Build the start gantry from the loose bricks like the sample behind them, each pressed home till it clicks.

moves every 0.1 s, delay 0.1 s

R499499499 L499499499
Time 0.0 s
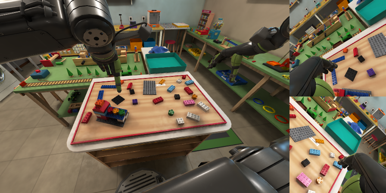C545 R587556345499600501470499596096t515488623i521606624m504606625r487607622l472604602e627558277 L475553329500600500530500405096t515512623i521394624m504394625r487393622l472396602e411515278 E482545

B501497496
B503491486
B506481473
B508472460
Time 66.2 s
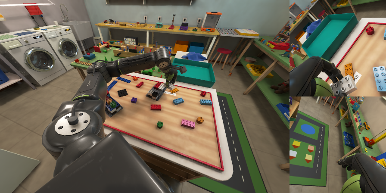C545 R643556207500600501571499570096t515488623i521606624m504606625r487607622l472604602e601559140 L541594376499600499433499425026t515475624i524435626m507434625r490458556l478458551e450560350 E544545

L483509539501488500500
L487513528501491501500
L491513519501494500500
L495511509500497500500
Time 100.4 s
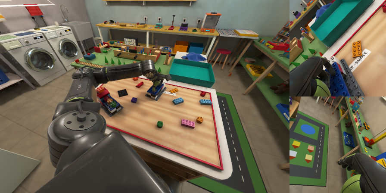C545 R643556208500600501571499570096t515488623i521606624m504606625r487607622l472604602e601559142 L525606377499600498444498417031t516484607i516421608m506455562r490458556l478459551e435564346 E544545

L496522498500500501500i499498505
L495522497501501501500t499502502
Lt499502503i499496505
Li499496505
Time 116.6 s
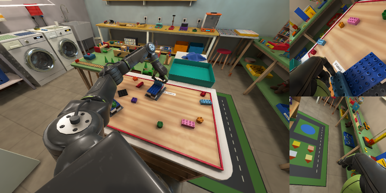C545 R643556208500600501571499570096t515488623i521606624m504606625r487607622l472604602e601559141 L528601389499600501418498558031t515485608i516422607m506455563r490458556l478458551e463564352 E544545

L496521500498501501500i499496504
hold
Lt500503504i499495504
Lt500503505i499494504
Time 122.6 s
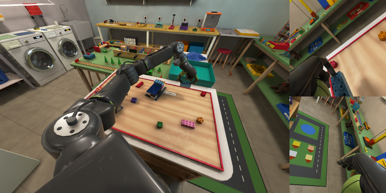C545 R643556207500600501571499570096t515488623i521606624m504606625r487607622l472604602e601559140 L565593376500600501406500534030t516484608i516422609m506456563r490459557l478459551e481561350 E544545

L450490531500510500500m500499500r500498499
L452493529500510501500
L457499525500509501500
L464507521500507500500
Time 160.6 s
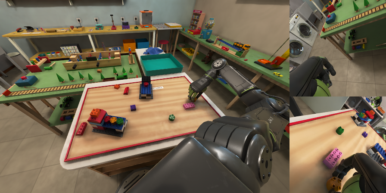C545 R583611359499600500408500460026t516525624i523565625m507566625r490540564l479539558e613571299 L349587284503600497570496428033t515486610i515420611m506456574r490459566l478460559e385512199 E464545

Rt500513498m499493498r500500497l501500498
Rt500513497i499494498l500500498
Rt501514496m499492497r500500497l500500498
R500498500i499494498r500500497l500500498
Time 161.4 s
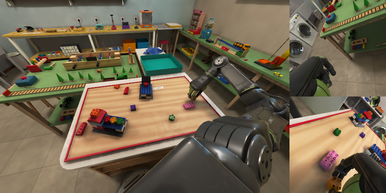C545 R581607359499600501407500463025t515526624i524565625m506566625r490540558l479540552e613570300 L349587284503600497570496428033t515486610i515420611m506456574r490459566l478460559e385512199 E464545

R445474509500513500500t501516496r499501499l500501499
R438478510500515500500t501517496i499492498m500491497e496481515
R435481510500516500500t501518495m500490496r500502499
R434483510500516500500
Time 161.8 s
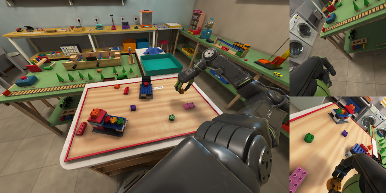C545 R557596363500600501402500481024t515526624i524565625m506566625r490541557l478541551e612565305 L349587284503600497570496428033t515486610i515420611m506456574r490459566l478460559e386511199 E464545

R434484511500516501500
R434486511500517501500
R436489510501516501500
R440492509501515500500
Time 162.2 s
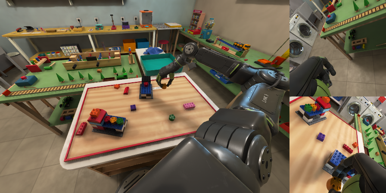C545 R529590368500600500400500505024t515526624i524565625m506566625r490543556l478541551e606551315 L349587284503600497570496428033t515486610i515420611m506456574r490459566l478460559e386511199 E464545

R448496508501513500500
R457501507501511501500
R470508505501508501500
R482514502500505501500e488497509
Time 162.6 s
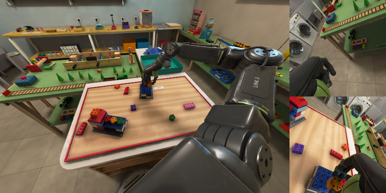C545 R508590372500600500403500523024t515526624i524565625m506566625r490543556l478541551e595537325 L349587284503600497570496428033t515486610i515420611m506456574r490459566l478460559e386511199 E464545

R492514501
R498510500
R501505500501500500500
hold
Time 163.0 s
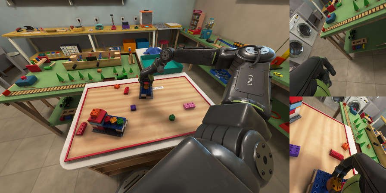C545 R505595372500600500403500526024t515526624i524565625m506566625r490543556l478541551e591536327 L349587284503600497570496428033t515486610i515420611m506456574r490459566l478460559e386511199 E464545

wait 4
R501498499
hold
R501499499
hold
hold
R500501501501500500500
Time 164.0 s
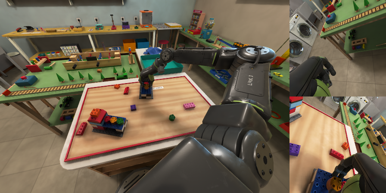C545 R505595372500600500403500526024t515526624i524565625m506566625r490543556l478541551e591536327 L349587284503600497570496428033t515486610i515420611m506456574r490459566l478460559e386511199 E464545

R499504503502500500500
R499504503
R500503501
R500504499
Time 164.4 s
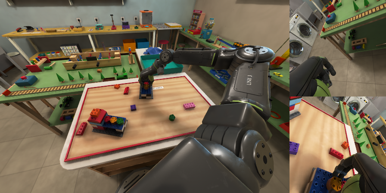C545 R505597374500600502403499526024t515526624i524565625m506566625r490543556l478541551e591536328 L349587284503600497570496428033t515486610i515420611m506456574r490459566l478460559e386511199 E464545

R500506499
R501505499
hold
hold
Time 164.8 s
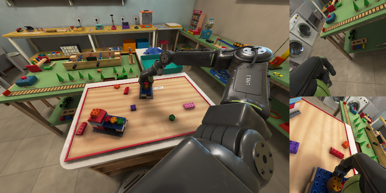C545 R505598374500600502403499526024t515526624i524564625m506565625r490543556l478541551e590537328 L349587284503600497570496428033t515486610i515420611m506456574r490459566l478460559e386512199 E464545

R502509498499500499500t501527491i498488496m499486494
R503515497499500498500t502531489i498486496m499484494
R504518496498500498500m500484494r499501500e498498501
R505522496t504532488m500485494e496497502
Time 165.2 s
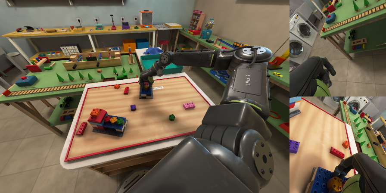C545 R505599374500600502403499526023t514526624i523563624m505565624r490543556l478541551e590537329 L349587285503600497570496428033t515486610i515420611m506456574r490459566l478460559e386512200 E464545

R505522496497500497500i498486495e497500502
hold
hold
hold
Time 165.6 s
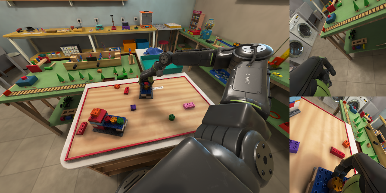C545 R505599375500600502404499526023t514526624i524563624m505565624r490543556l478541551e590535329 L349587285503600497570496428033t515486610i515420611m506456574r490459566l478460559e386512200 E464545

R503509498499499499500t502517496i499493498m500492498
R502499500499500500500t500500501i500500501m500499500
R501497500499500501500t500498500i500502500m500502500
R501497499t500496500i500503500m500504500
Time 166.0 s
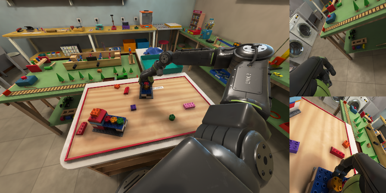C545 R505599374500600502403500526025t514525624i524564625m505565625r490543556l478541551e590535328 L349587284503600497570496428033t515486610i515420611m506456574r490459566l478460559e386511199 E464545

R501490499t500491499i500512500m500511500r500499502l500499501
R502482496501499500500t500489500i500516500m500513500r500498506l500499504
R510477484500494500500t501493500i500511500m501509500r500499504l500499503
R521479470500489500500r500497504l501499505
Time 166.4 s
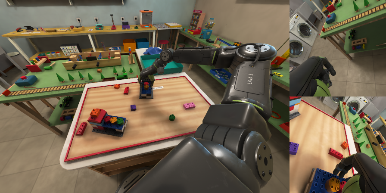C545 R505595373500600502403499526044t514516624i524575625m505575625r490542558l478541553e591535327 L349587284503600497570496428033t515486610i515420611m506456574r490459566l478460559e386511199 E464545

R531488457500485500500t501500500r500498504l500500503
R537498449499482500500m500501501r500499505
R538506446499480500500l500500502
R537509446499480500500e522559466
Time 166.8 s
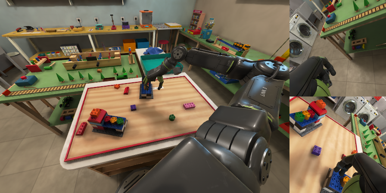C545 R517590357499600502400499505051t515513624i524580625m506579625r490540564l478540557e604548317 L349587284503600497570496428033t515486610i515420611m506456574r490459566l478460559e386511199 E464545

R536511448499482499500e516554464
R534512453499483499500
R529514459498485499500l501500501
R524515466499488499500
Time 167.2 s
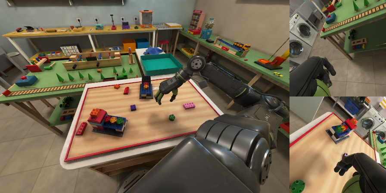C545 R532595335499600502402499478051t515514624i524580625m506580626r490540566l478540559e612572301 L349587284503600497570496428033t515486610i515420611m506456574r490459566l478460559e386512199 E464545

R517516475499491499500l501499501
R511516484499493499500
R506514492499496499500
R502510497
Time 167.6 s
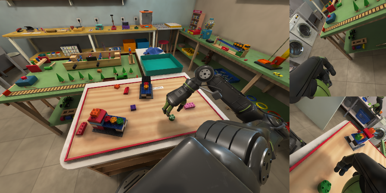C545 R540602324499600501406499465051t515514624i524580625m506580626r490540566l479539560e612583291 L349587284503600497570496428033t515486610i515420611m506456574r490459566l478460559e386512199 E464545

hold
hold
hold
hold
hold
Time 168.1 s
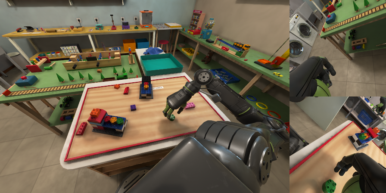C545 R540604324500600500407500464051t515514624i524580625m506580626r490540566l479539560e613584289 L349587284503600497570496428033t515486610i515420611m506456574r490459566l478460559e386512199 E464545

R500500500
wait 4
Re492513502
Re486525503
Re483527503
Re482526504
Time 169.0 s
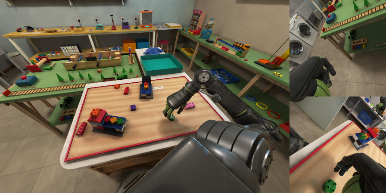C545 R540604324500600500407500464051t515514624i524580625m506580626r490540566l479539560e610589290 L349587284503600497570496428033t515486610i515420611m506456574r490459566l478460559e386512199 E464545

R499499500500499500500e480525505
Re478525505
Re478522505
hold
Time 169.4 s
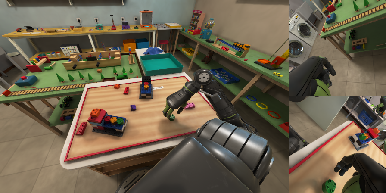C545 R540604324499600500407500463051t515514624i524580625m506580626r490540566l479539560e601600292 L349587285503600497570496428033t515486610i515420611m506456574r490459566l478460559e386511199 E464545

hold
hold
R500509500t500505501i500496501m500495500e504500493
R500518500e508498487
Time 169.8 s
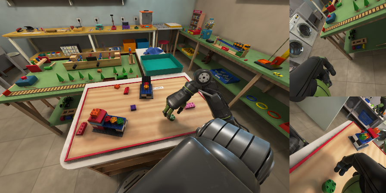C545 R540604324500600500407500463051t515514624i524580625m506580626r490540566l479539560e598603292 L349587284503600497570496428033t515486610i515420611m506456574r490459566l478460559e386512199 E464545

R501517500t500505500i500495500m500495500e509497487
R501510500t500505500i500494500m500495500e507496492
R500504500t500505500i500494500m500495500e504497496
Ri500495500m500494500
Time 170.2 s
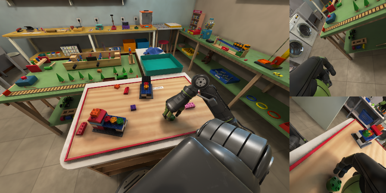C545 R540611324500600500407500463039t515519625i524574625m506574626r490540566l479539560e601602288 L349587284503600497570496428033t515486610i515420611m506456574r490459566l478460559e386512199 E464545

Rt500505500i500494500m500494500
Rt500505500i500494500m500494500
Rt500505500i500494500m500494500
Rt499500500i500494500m500499500
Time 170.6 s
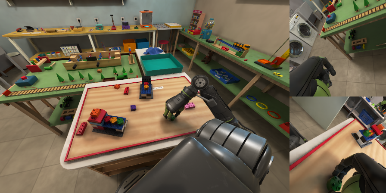C545 R540611324500600500407500463028t516524625i524567626m506567626r490540566l479539560e601602288 L349587284503600497570496428033t515486610i515420611m506456574r490459566l478460559e386512199 E464545

Rt500508498i499497499m500496498r500500499l500500499
Rt501516496i499495498m500494497r500500497l500500498
Rt502520495i499494498m500492497l501500497
Rt501515496i499494498m500494497r500500497
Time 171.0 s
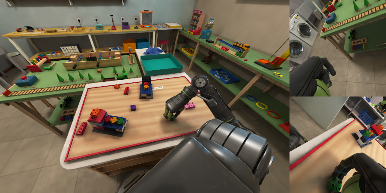C545 R540611324500600501407500463025t515525625i524565626m506566625r490540565l479539559e601602288 L349587284503600497570496428033t515486610i515420611m506456574r490459566l478460559e386512199 E464545

R500498500r500500497l501501497
R500492500500501500500m500493497r500500497e506492504
R497485503r500500497l500500498e507487510
R489478513500504500500r500501497l500500498e503482524
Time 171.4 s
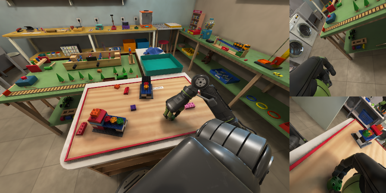C545 R540610324500600500407500464025t515526624i524565625m506566625r490540561l479540555e602600288 L349587284503600497570496428033t515486610i515420611m506456574r490459566l478460559e386512199 E464545

R479473525500508500500
R470474534500510500500r500501497l500501498
R466477538501510500500i499493498l500501498
R469482535501510500500t502516496i499492498m499492498r500501498
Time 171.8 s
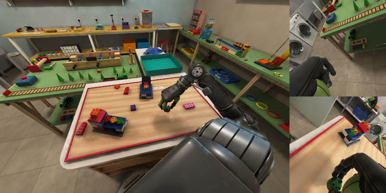C545 R532600333500600500404500473025t515526624i524565625m507566625r490541558l479540553e603590302 L349587284503600497570496428033t515486610i515420611m506456574r490459566l478460559e386512199 E464545

R474485530501509500500t502518495i499491497m499491497l500501499
R476487527501508501500t502519495m499490497r500501499
R478489526501508501500r500501499
R479491525501507501500r499502499e476505522
